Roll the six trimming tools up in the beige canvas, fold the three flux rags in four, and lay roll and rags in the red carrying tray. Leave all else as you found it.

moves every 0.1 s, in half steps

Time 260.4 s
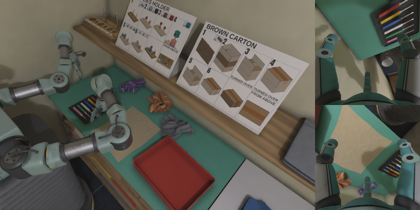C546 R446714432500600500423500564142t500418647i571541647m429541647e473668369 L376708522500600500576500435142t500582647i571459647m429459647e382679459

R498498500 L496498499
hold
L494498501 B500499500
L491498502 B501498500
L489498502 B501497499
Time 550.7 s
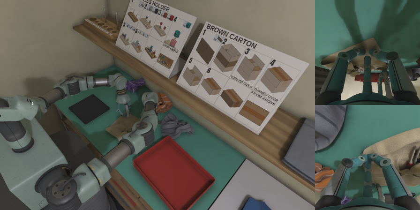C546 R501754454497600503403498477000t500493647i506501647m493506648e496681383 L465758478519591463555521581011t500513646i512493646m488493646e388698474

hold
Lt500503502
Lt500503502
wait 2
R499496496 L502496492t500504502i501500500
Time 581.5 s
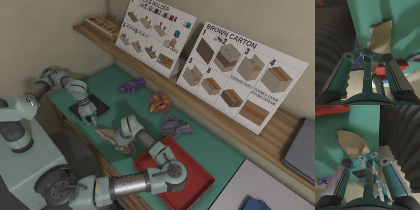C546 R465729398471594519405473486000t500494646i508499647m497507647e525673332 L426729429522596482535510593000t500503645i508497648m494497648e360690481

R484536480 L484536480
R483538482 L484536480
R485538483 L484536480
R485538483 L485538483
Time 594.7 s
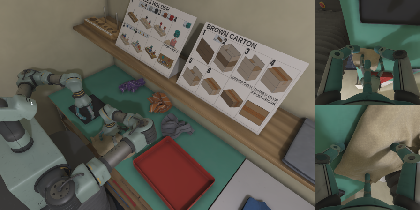C546 R450758426500600500445500417116t500433647i556533647m443533647e498675381 L413737453522596481519515597039t500527646i524486647m476486647e332690477

R504498503t500503500i496498500
R504498503t500504500i496498500m503499500
Rt500504500i497498500m504498500
R502498500i496498500
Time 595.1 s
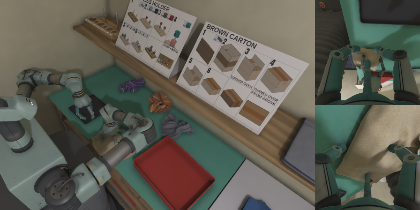C546 R450758427500600500445500417109t500437647i553531647m445532647e498675381 L413737453522596481519515597039t500527646i524486647m476486647e332690477

R504498503t500503500i496498500m504498500
Rt500503500i496498500m504498500
R504498503t500507500i496497500m504498500
R504496503t500503500i496497500m504498500
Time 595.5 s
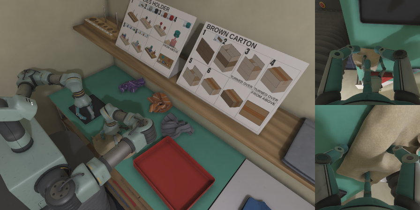C546 R451758428500600500445500417098t500442647i548528647m451529647e498675381 L413737453522596481519515597039t500527646i524486647m476486647e332690477

R504496503t500506500i496497500m504498500
R504496503t500502500i496498500m504497500
R504498503t500506500i496498500m504497500
R504498503t500502500i496498500m504497500
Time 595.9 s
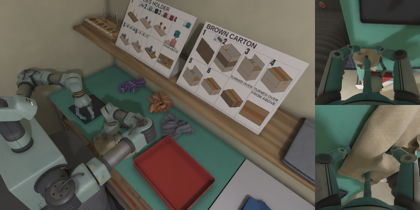C546 R452758429500600500445500417088t500447647i544526647m455526647e498675381 L413737453522596481519515597039t500527646i524486647m476486647e332690477

Rt500503500i496497500m504498500
R502498502t500504500i496497500m504498500
R502498502t500505500i497498500m504498500
Rt500505500
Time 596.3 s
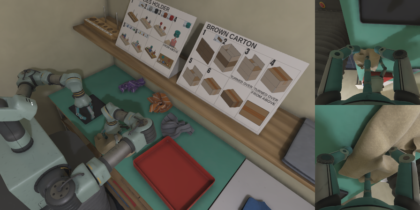C546 R452758430500600500445500417078t500452647i540523647m459524647e497675381 L413737453522596481519515597039t500527646i524486647m476486647e332690477

Rt500504499i494496499m506496499
Rt500508499i487493498m512493498
Rt500510498i486492497m513492497
Rt500507499i491495498m508495498
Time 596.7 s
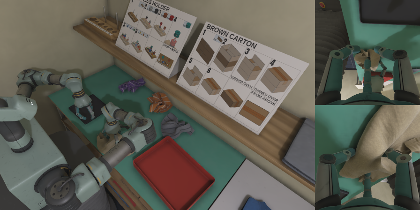C546 R452758430500600500445500417057t500461646i530518645m469518645e497675381 L413737453522596481519515597039t500527646i524486647m476486647e332690477

Rt500505500i495497500m504498500
Rt500503500i498498500m501499501
Rt500505500i497497500m502498501
Rt500509498i492494498m507495498
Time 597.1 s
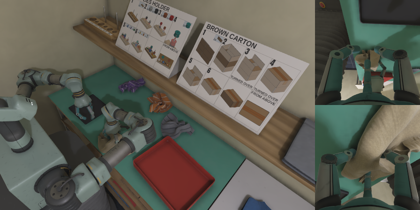C546 R452758430500600500445500417053t500462646i527517645m472517646e497675381 L413737453522596481519515597039t500527646i524486647m476486647e332690477

Rt500512497i488492496m511493496
Rt500513497i489491496m510492496
Ri491491496m508493497
Rt500514497i493491497m506493498
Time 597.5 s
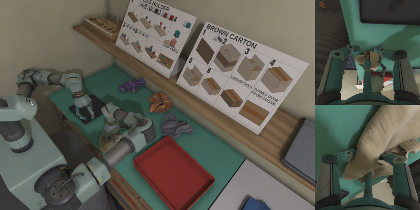C546 R452758430500600500445500417044t500462646i521517644m480516644e497675381 L413737453522596481519515597039t500527646i524486647m476486647e332690477

hold
Ri494491498
Rm504492498
Rt500515496i494491497
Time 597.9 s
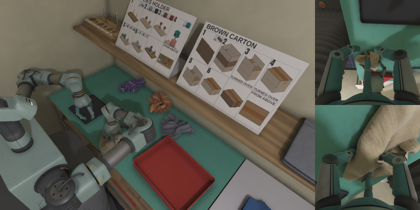C546 R452758430500600500445500417043t500463647i520517645m481516644e497675381 L413737453522596481519515597039t500527646i524486647m476486647e332690477

hold
Ri494491497
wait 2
R500494498t500516496i493490496m505491497
R500492498t500517496i492489496m506491497
